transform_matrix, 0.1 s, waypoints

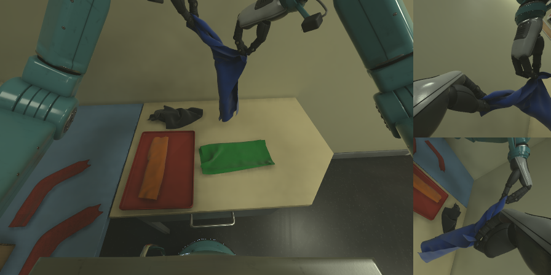R 605 -114 1179, 35 -5 -93, 34 94 8, 0, tips 16 42 123, 21 55 124, 5 53 124. L 644 39 1238, 38 -29 -88, -69 54 -48, 0, tips 14 -43 125, 23 -50 125, 5 -50 127. Base. Head 0 52. Camera 142 0 1362, 62 0 -78, 0 -100 0
right matrix: -0.869 0.345 0.354 0.605 0.351 0.935 -0.047 -0.114 -0.347 0.083 -0.934 1.179; gripper: 0.000; thumb: 0.016 0.042 0.123; index: 0.021 0.055 0.124; middle: 0.005 0.053 0.124
left matrix: -0.614 -0.692 0.380 0.644 -0.789 0.540 -0.292 0.039 -0.003 -0.479 -0.878 1.238; gripper: 0.000; thumb: 0.014 -0.043 0.125; index: 0.023 -0.050 0.125; middle: 0.005 -0.050 0.127
base: 0.000 0.000 0.000
head: 0.001 0.900

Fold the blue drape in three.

right matrix: -0.876 0.335 0.346 0.600 0.343 0.939 -0.041 -0.114 -0.339 0.083 -0.937 1.178; thumb: 0.017 0.055 0.118; index: 0.020 0.046 0.121; middle: 0.004 0.050 0.123
left matrix: -0.615 -0.707 0.349 0.649 -0.788 0.553 -0.269 0.042 -0.003 -0.441 -0.898 1.254; thumb: 0.018 -0.073 0.112; index: 0.019 -0.032 0.117; middle: 0.005 -0.037 0.120
head: 0.001 0.886
